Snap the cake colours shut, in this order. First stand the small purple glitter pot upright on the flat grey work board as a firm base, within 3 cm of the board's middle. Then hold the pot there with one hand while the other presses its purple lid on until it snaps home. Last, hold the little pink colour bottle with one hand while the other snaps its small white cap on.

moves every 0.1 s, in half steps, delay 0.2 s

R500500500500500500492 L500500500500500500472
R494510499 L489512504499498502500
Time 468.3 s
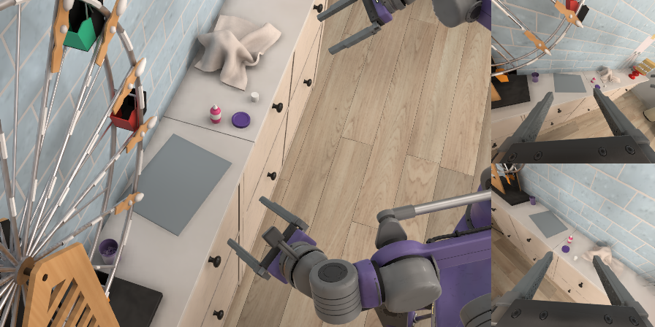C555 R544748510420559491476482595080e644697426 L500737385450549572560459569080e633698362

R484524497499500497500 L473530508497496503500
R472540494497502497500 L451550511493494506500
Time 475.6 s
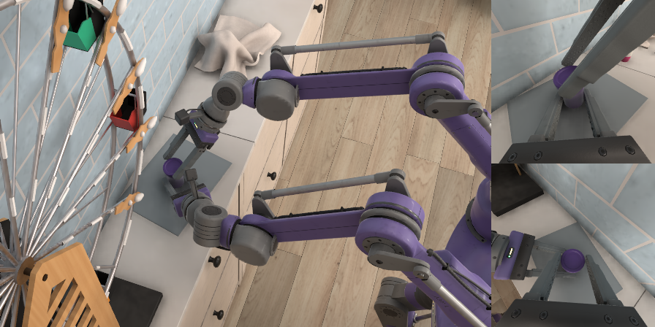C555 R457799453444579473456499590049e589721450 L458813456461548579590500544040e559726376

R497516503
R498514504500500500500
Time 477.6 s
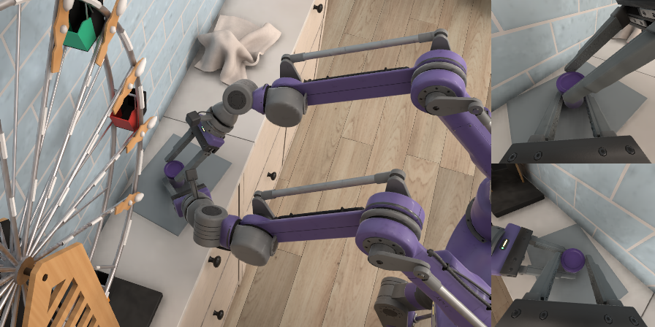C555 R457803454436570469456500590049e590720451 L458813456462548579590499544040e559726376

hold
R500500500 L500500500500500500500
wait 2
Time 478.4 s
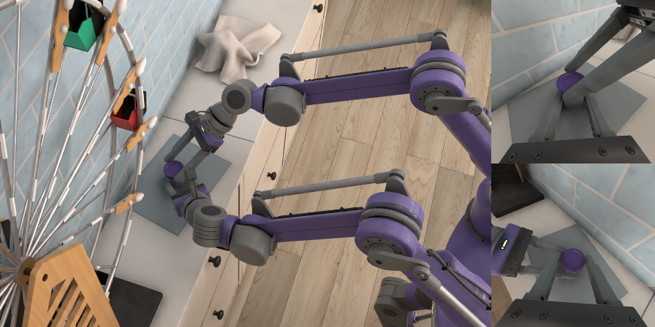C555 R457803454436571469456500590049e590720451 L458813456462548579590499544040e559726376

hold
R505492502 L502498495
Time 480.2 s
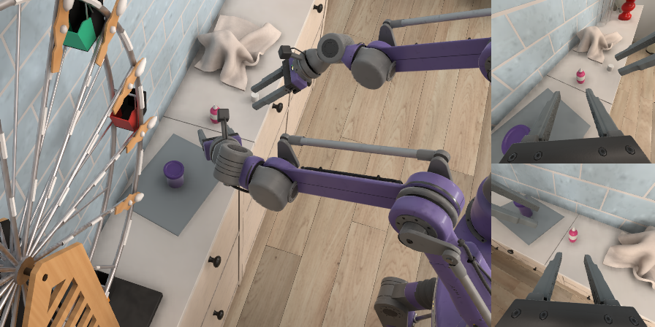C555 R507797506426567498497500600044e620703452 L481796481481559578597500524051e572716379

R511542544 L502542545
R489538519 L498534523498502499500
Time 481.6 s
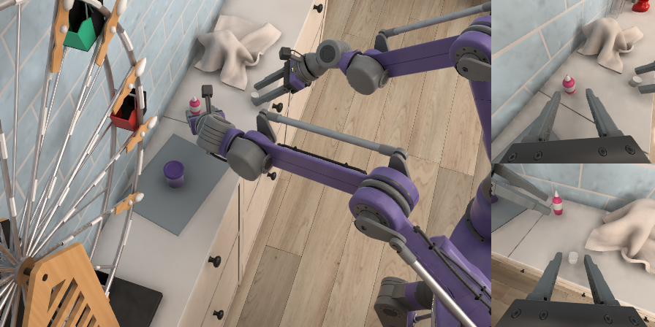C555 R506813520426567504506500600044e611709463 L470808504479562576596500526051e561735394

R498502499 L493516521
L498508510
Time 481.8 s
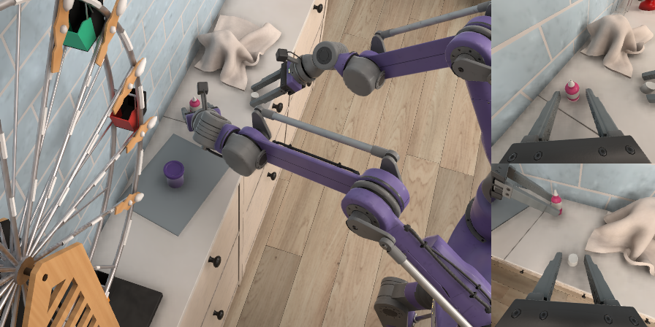C555 R504814520426567504506500600044e609711464 L468812509479562575596500527051e558742398

hold
hold
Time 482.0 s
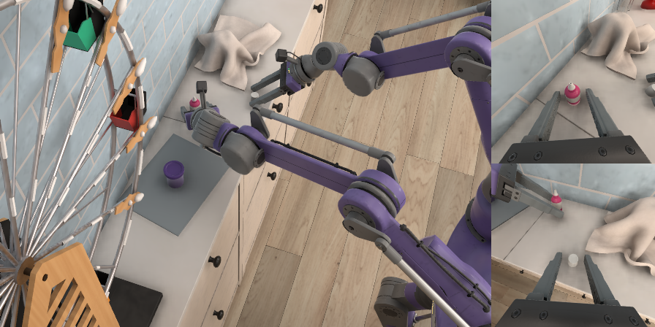C555 R504814520426567504506500600044e609711464 L467813511479562576596500527051e558745399

R500500500500502500494 L500500500500500500494
hold
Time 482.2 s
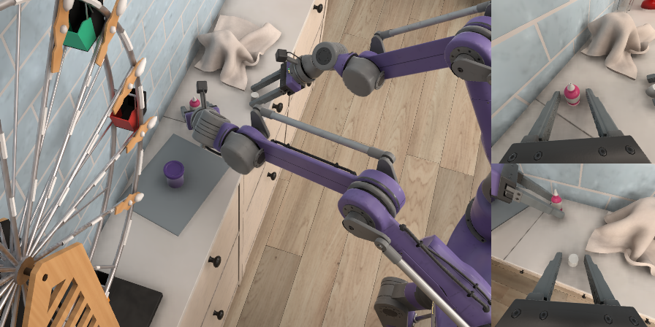C555 R504814520426567505506500600044e609711464 L467813511478562576596500528051e557745400

hold
R500500500500500500494 L500500500500500500494
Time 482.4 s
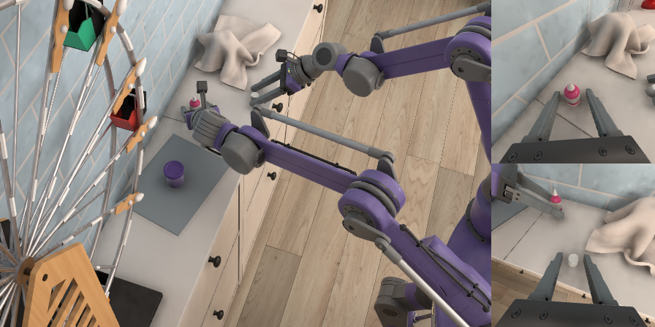C555 R504814520426567505507500600038e609711464 L467813511478562576596500528049e557745400

hold
R500500500500500500494 L500500500500500500494
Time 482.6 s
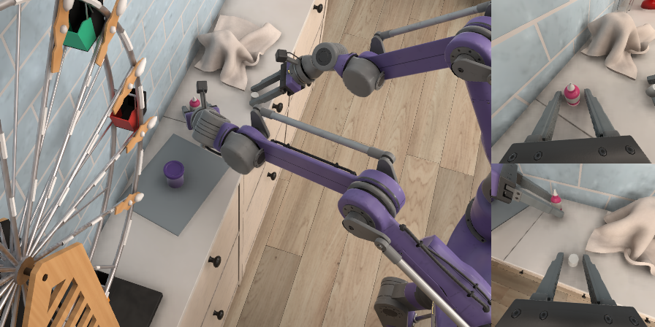C555 R504814520426567505507500600032e609711464 L467813511478562576596500528039e557745400

hold
R500500500500500500494 L500500500500500500494
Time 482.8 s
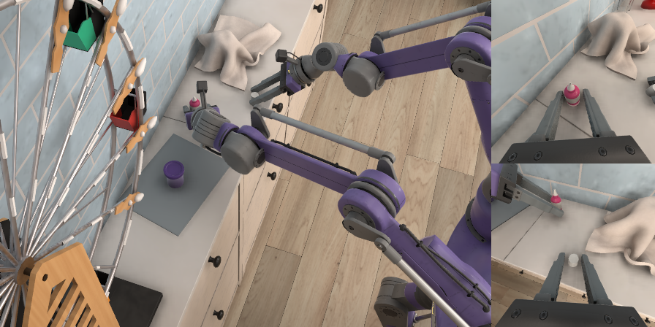C555 R504814520426567505507500600026e609711464 L467813511478562576596500528033e557745400

hold
R500500500500500500494 L500500500500500500494
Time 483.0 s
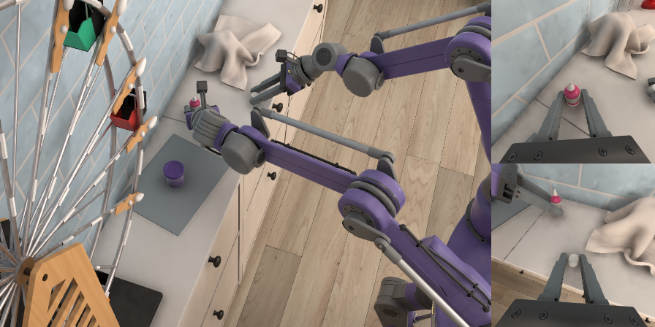C555 R504814520426567505507500600020e609711464 L467813511478562576596500528027e557745400

hold
L500500500500500500494
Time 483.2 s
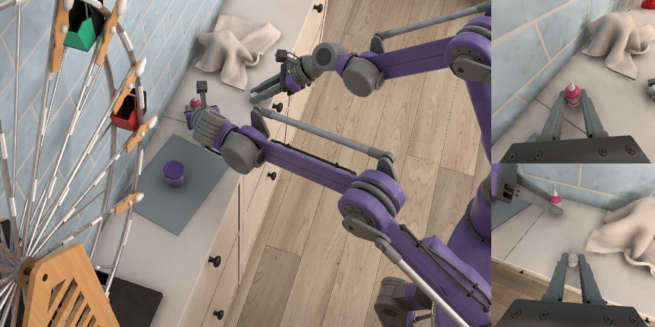C555 R504814520426567505507500600020e609711464 L467813511478562576596500528026e558745400

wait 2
R500476500500498500500 L500502500
R495450498501496498500 L498504499
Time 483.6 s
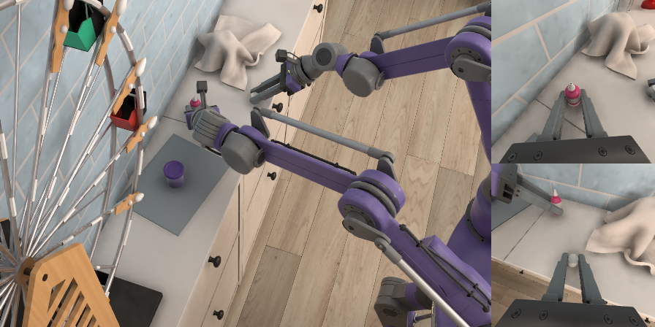C555 R504814520426567505507500600020e609711464 L467813511478562576596500528026e558745400

R474434490501488494500
R448432484500480491500
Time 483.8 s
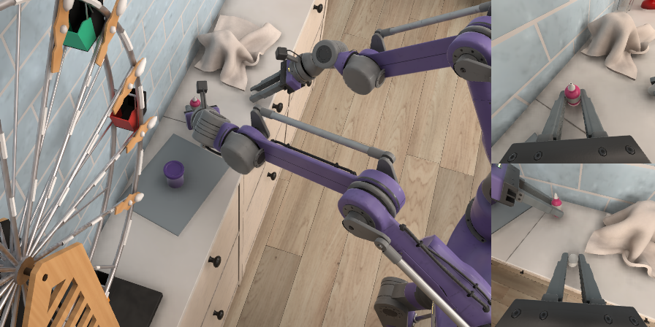C555 R504810520426567505506500600020e610710463 L467813511478562576596500528026e557745400

R423448477500476489500 L498504499500500500500
R407466472501474487500
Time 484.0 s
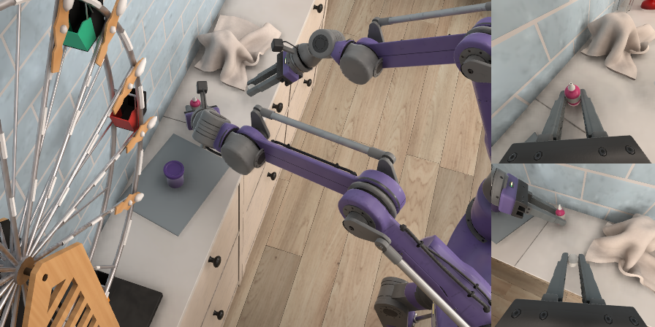C555 R501803518428570501501500600020e612708461 L467813511478562576596500528026e557746400

R400476469501474487500
R401482471500476489500
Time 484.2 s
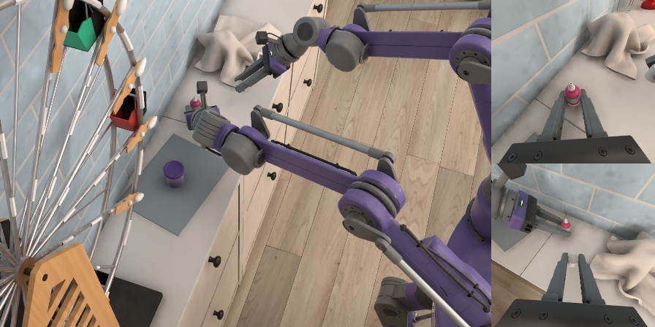C555 R492798516432573494491500600020e610709461 L467813511478561576596500528026e557745400

R409488473501480492500
R423496477501484494500 L499504502
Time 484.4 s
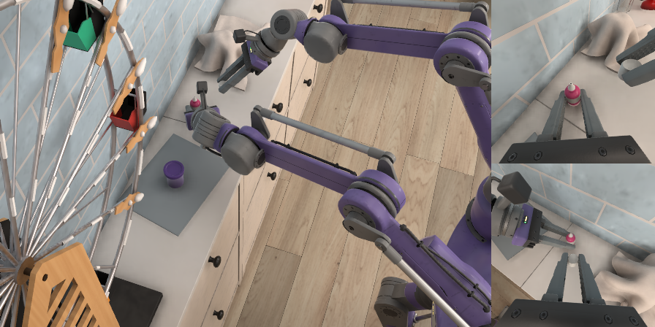C555 R481796512436576488482500598020e604714463 L467813511478561576596500528026e557745400

R444506484502490496500
R462514492
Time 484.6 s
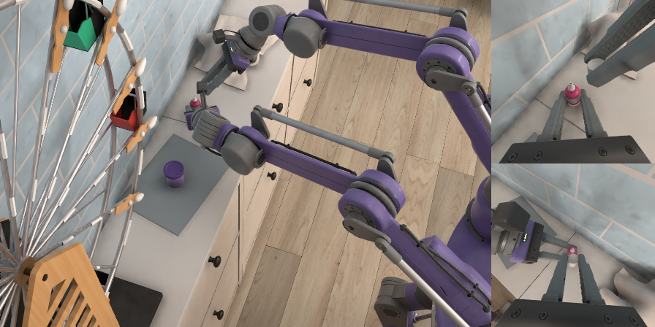C555 R472795509440578484475500597020e597719465 L467813510478561576596500528026e557745400

R481510498
R494504499
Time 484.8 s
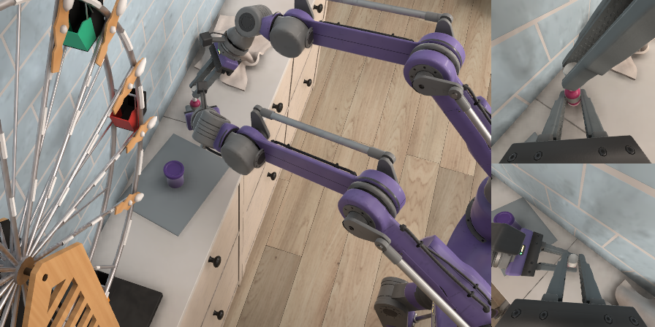C555 R467796508441579483472500596020e592724467 L467813511478562576596500528026e558745400

hold
hold
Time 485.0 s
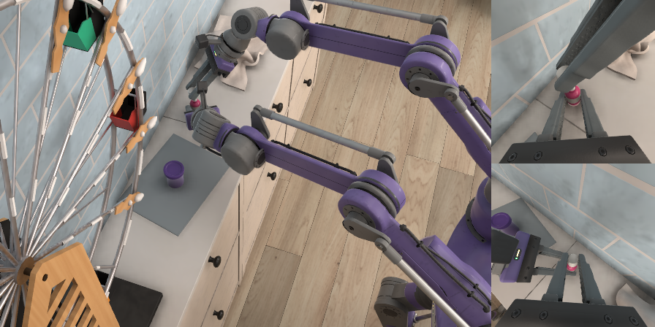C555 R465796508441579483472500596020e590726467 L467813511478562576596500528026e558745400

hold
R500510500498500499490
R502520501
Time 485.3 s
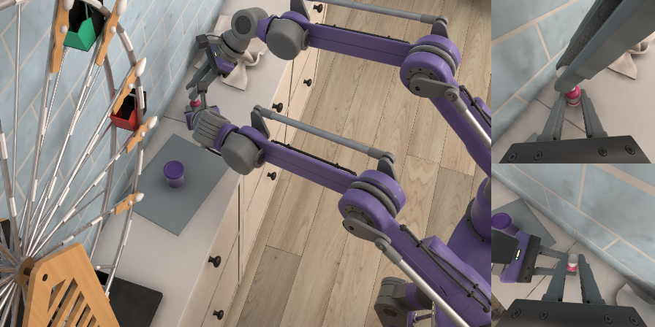C555 R465796507441579483472500596020e590726467 L467813511478562576596500528026e557745400

R499524502
R499520502
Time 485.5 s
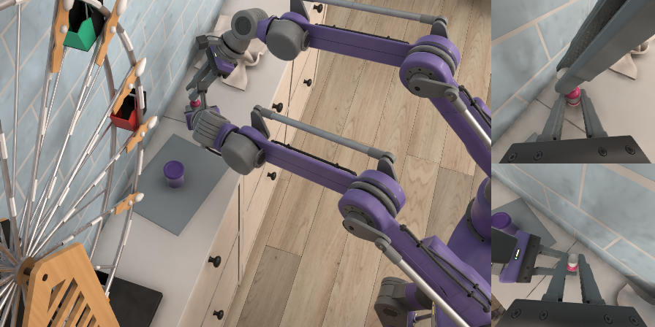C555 R465798507441579483472501596020e590726467 L467813511478562576596500528026e557745400

R502514501
R504508502
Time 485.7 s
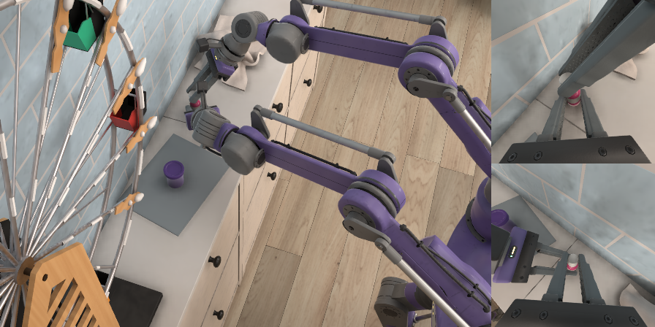C555 R465800507441579482472501596020e590727467 L467813511478562576596500528026e557745400

R504504502
R504504502499500502500
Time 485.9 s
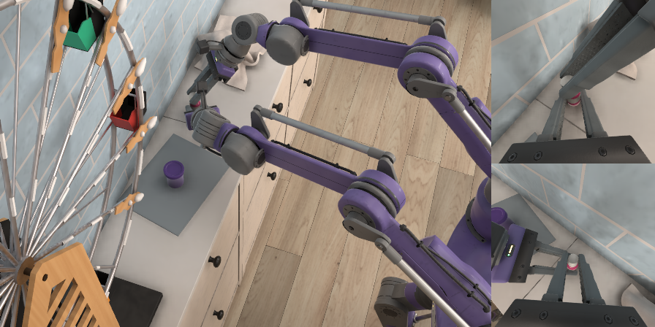C555 R466801507441579483472501596020e590727468 L467813511478562576596500528026e557745400

R504506502498500510500
R504506502495500517500
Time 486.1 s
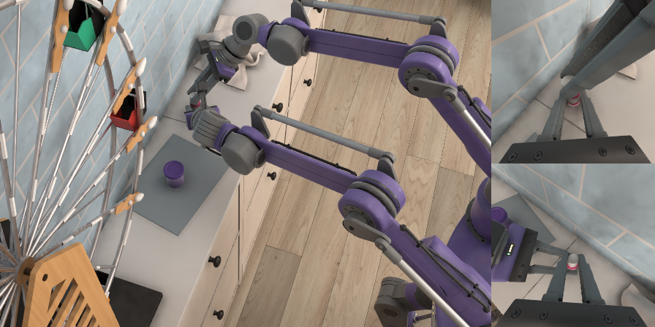C555 R466801508441578483472500596020e590727467 L467813511478562576596500527026e557745400

R502506501493500521500
R502508501494500519500
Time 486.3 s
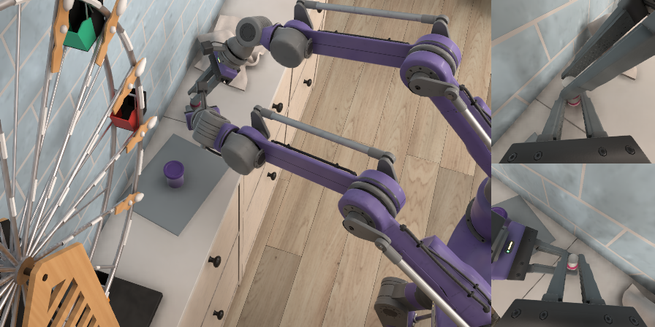C555 R466802508437575482472500596020e591726468 L467813511478561576596500527026e558745400

R500512500
R498516499
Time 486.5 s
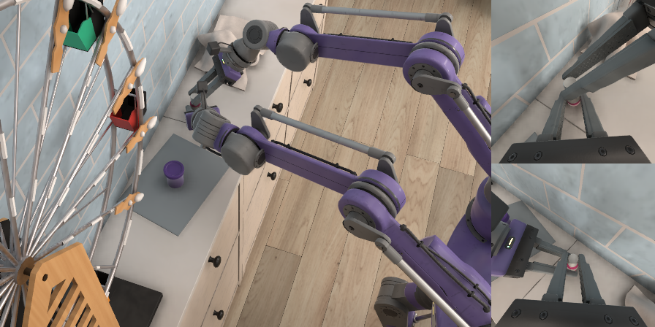C555 R466802508431569480472500596020e592725468 L467813511478562576596500527026e557745400

R498518499
R498520499
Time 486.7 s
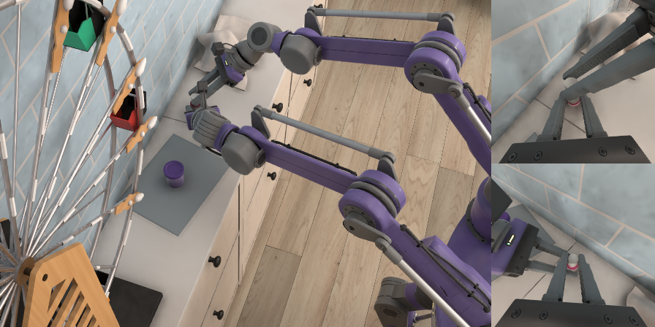C555 R466802508428566480473500596020e593725468 L467813511478562576596500528026e557745400

R498518499
R498514499
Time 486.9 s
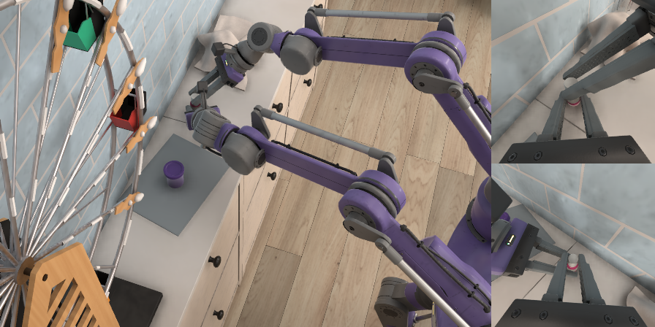C555 R466802508428566480473500596020e592725468 L467813511478562576596500528026e557746400

R498508499
R500500500
hold
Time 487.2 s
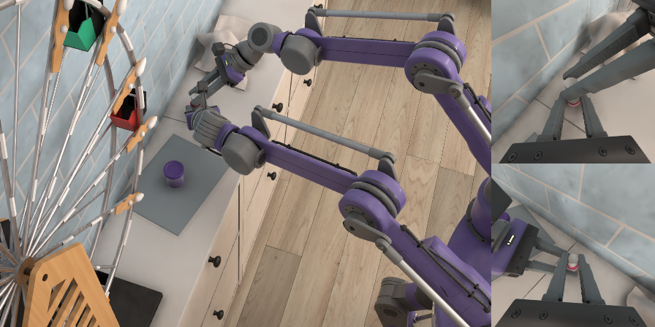C555 R466802508428566480473500596020e593725468 L468813511478561576596500528026e557746400

R500498500498500499500
hold
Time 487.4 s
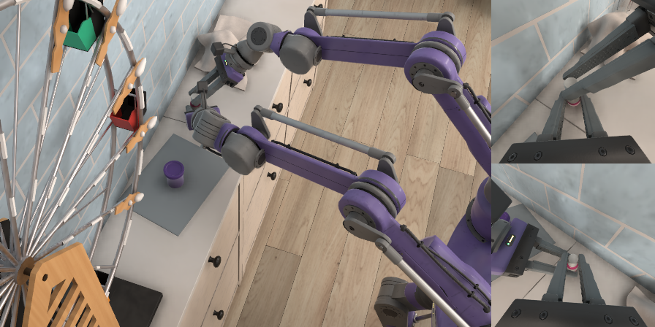C555 R466802508429567480472500596020e593725468 L468813511478562576596500528026e558745400

hold
L500500500
hold
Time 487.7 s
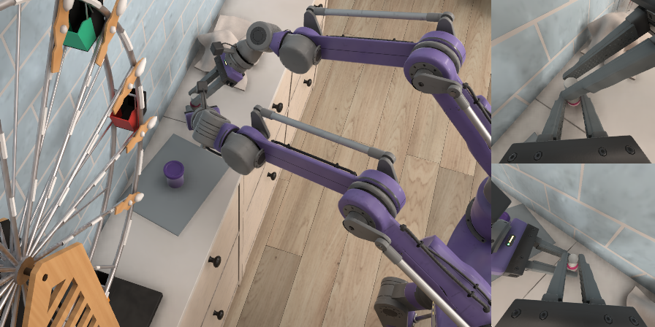C555 R466802508429567479472500596020e593725468 L467813511478562576596500528026e558745400

hold
R500500500
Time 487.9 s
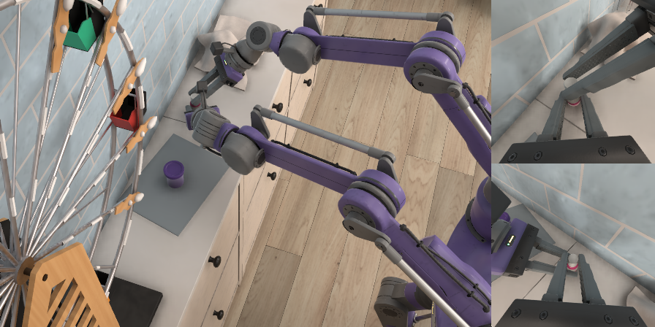C555 R466802508429567479472501596020e593725468 L467813510478562576596500528026e558745400

R500500500500500500522 L500502500500500500520
hold
hold
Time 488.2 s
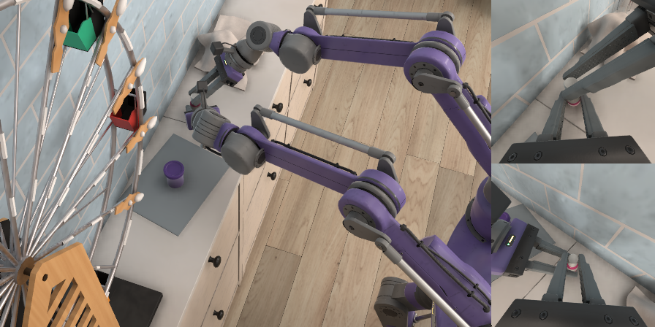C555 R466802508429567479472501596020e593725468 L467813511478562576596500528026e558745400

hold
hold
